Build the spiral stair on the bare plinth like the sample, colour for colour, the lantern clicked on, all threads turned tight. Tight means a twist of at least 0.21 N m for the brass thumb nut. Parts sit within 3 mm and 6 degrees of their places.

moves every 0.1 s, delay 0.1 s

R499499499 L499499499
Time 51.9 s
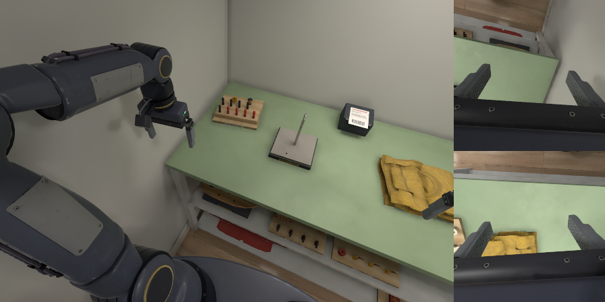C551 R630628299500600500404500529110e588540240 L461620356500600500404500529110e432538287 E517551

B501496500
B505487502
R501500499 L501500499 B509474503
B514461505
B517451506
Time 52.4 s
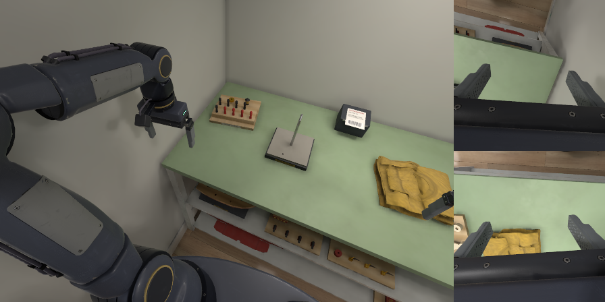C551 R631628299501600500404500529110e587540240 L461620356500600500404500529110e432538287 E517551

B520445507
B522441507
B522440507
B521443507
B519447507
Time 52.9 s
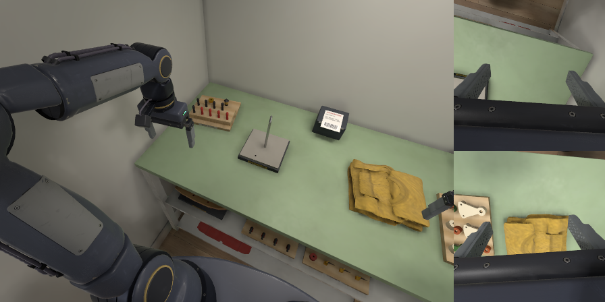C551 R630628299500600500404500529110e584540239 L461620356500600500404500529110e429538287 E517551

B516456506
B511468504
B506481502
hold
hold
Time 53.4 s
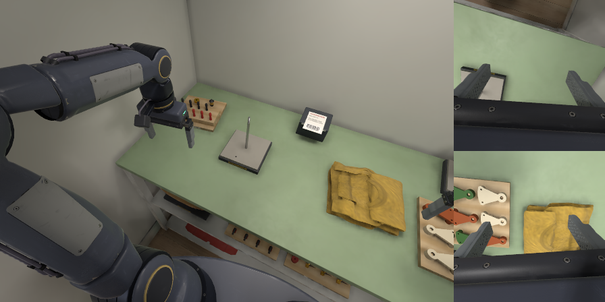C551 R629628299500600500404500529110e586540240 L460620356500600500404500529110e431538286 E517551

hold
hold
hold
hold
hold
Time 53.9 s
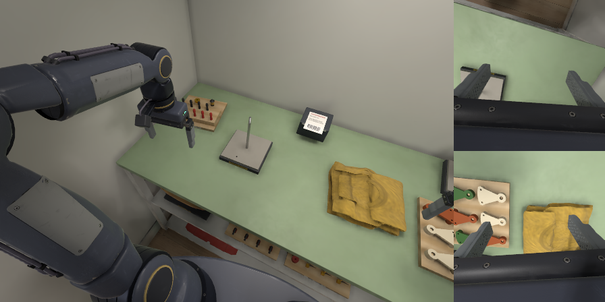C551 R630628299500600500404500529110e588540240 L461620356500600500404500529110e432538287 E517551

E499500
E486499
E459498
E426496
E401494
E394493
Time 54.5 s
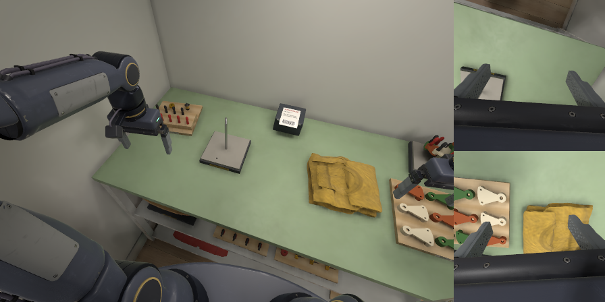C551 R616628322500600500401500512110e585540256 L439620347500600500401500511110e424538274 E506551

E409494
E440496
hold
hold
hold
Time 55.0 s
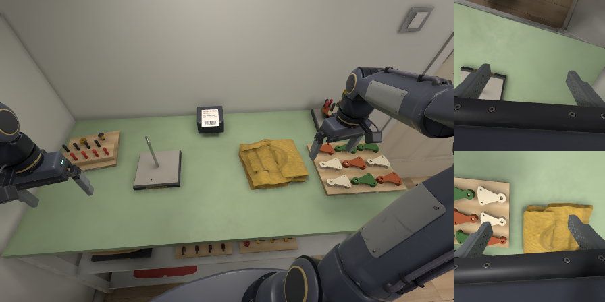C549 R576629358500600500403500474110e571540285 L402621317500600500403500474110e415539243 E485549

hold
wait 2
R503502501501498500460
R507506504503496501460
R513512509506492502460
R519518514509487503460
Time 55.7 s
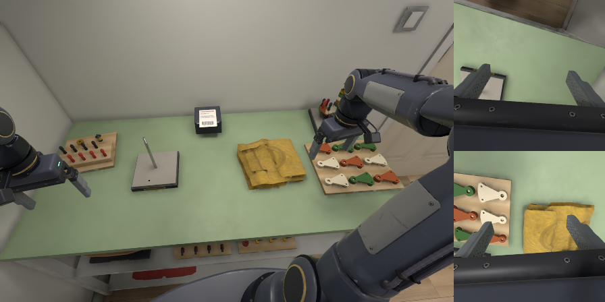C549 R577630360499600503405500470099e571541286 L402621316500600500404500474110e415539242 E485549

R526526520512482506460
R531531525514478508460
R536534527515476509466
R538535528516475511500
R538536529515474513500
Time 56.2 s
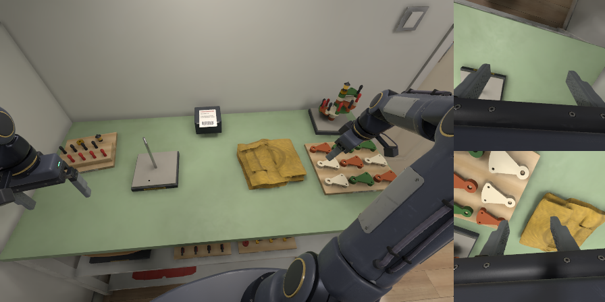C549 R592645372482596521421499438051e577546295 L402621316500600500404500474110e415539242 E485549

R537536528514474514500
R534534526512475515500
R533531523511476515500
R527525518508480512500
R521520513506485510500
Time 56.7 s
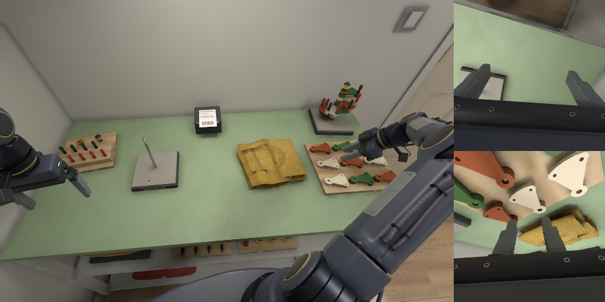C549 R610663385448582525456499410036e599575312 L401621316500600500404500474110e414539242 E485549

R514513510504489507500
R508507505503494504500
R504502502
hold
R500499500500500500500
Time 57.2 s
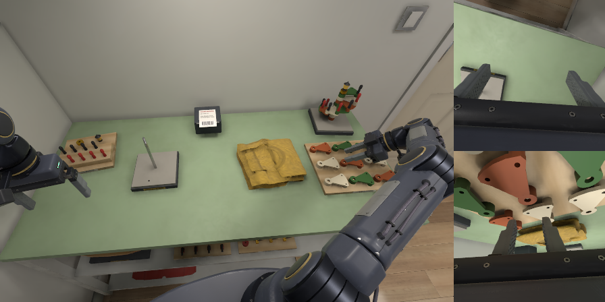C549 R615669389438575521469500405036e606598319 L401621316500600500404500474110e414539242 E485549

hold
R499499499
hold
hold
hold
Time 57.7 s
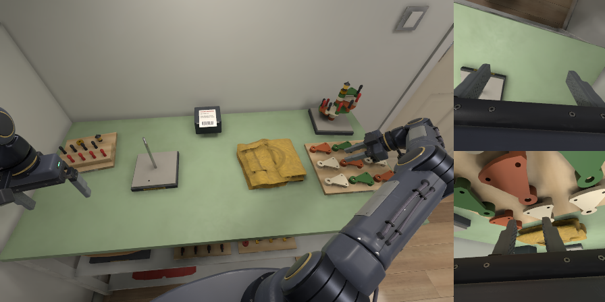C549 R615669389437575520469500405036e606598319 L401621316500600500404500474110e414539242 E485549

hold
R499498499
R499498498
R499498498
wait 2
R499503499
R499508499
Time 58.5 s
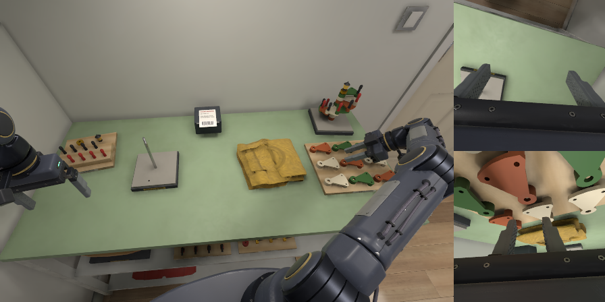C549 R615669389437575520469500405036e606598319 L401621316500600500404500474110e414539242 E485549

R499517499
R500521499
R500519499
R500513499500500499483
R499506499
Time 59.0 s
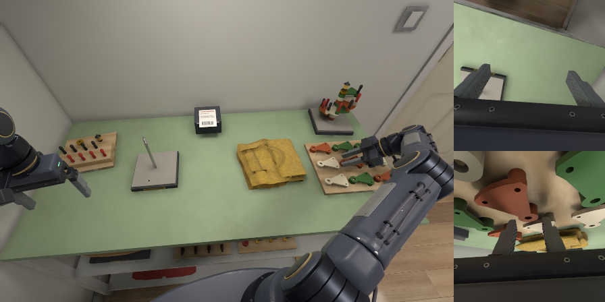C549 R615677389437575520469500405036e606603320 L401621316500600500404500474110e414539242 E485549

R499501499
hold
hold
hold
R499498499500500500492 L499500499500500500460
L496502503501500500460
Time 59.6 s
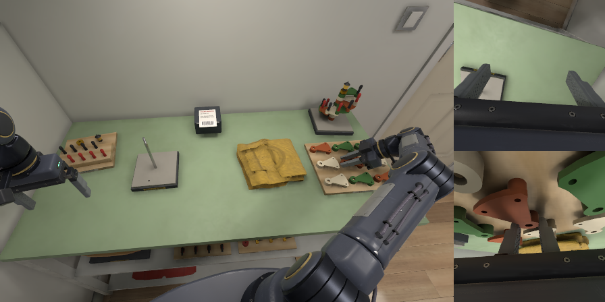C549 R615679389438576520469500405025e606604320 L401621316500600500404500474110e414539242 E485549

L491504507502500501460
L484509515504500501460
L477514523506501502460
L469519533509501502460
L463522539510501503460
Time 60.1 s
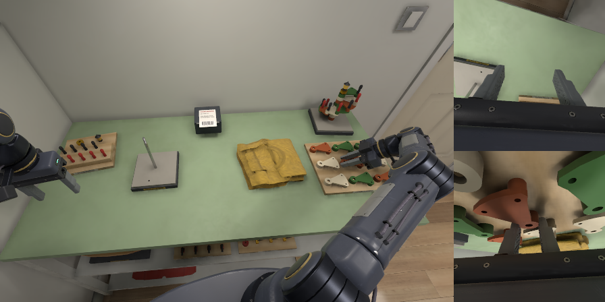C549 R615679389438576520469500405025e606604321 L394625324498600506403500474063e413540247 E485549

R500494499 L458524543511500503470
R499486499 L458525544512501503500
R496475499 L458524544512501503500
R490469499500502500500 L458524544512501503500
R476474499500506500500 L461522540512501503500
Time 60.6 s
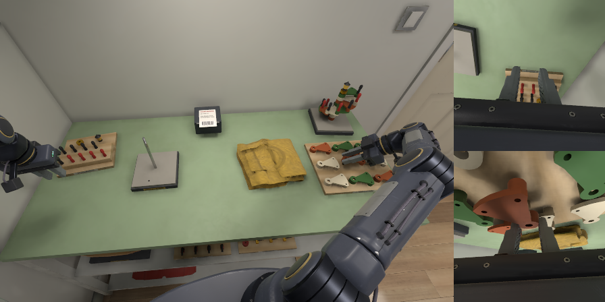C549 R614672389438576520469500405025e606600320 L374638347494597525403500476026e404547264 E485549

R461482498500509500500 L463521538511501503500
R449487497499512498500 L463520538511500503500
R443488497497514495500 L462521541511500503500
R437487496495515492500 L460523544512501503500
R438488495493515489500 L459523543512501503500
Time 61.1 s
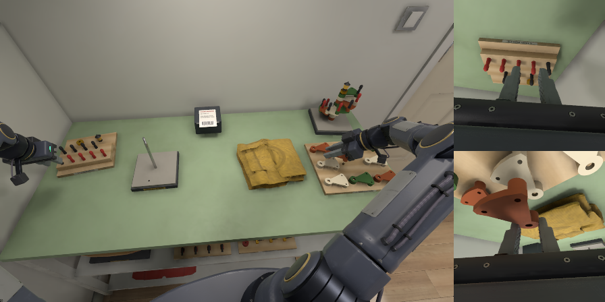C549 R591664389447579530450500413025e599575313 L354650368490590542403500477026e394561278 E485549

R439488494491515487500 L463521539511501503500
R440488494489515486500 L469517533509500502500
R440487493488515487500 L477512525507500502500
R440487493488515488500 L485507516505500501500
R438487494488516489500 L493503509504500501500
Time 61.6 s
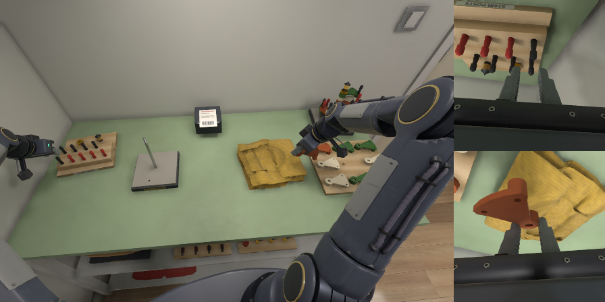C549 R561658386474593526429500430025e576554310 L339659385487582556403500478026e385583289 E485549

R437487494489516491500 L497500503
R436486495492516494500 L500499500
R436485495495516497500
R435486495498516499500
R436486496501516501500
